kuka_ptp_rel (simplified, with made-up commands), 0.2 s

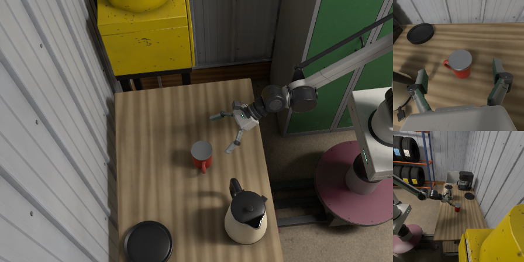R joints 0 15 132 22 36 154, 754 55 177, 81 22 -54, 26 -97 0, 126. Torso joints 281. Base. Camera 842 861 1793, -1 -46 -89, -99 10 -5

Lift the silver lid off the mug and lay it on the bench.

PTP_REL {A1 0.00, A2 -0.66, A3 -1.05, A4 0.00, A5 0.00, A6 0.00}
SET_torso({t1 -17.8})
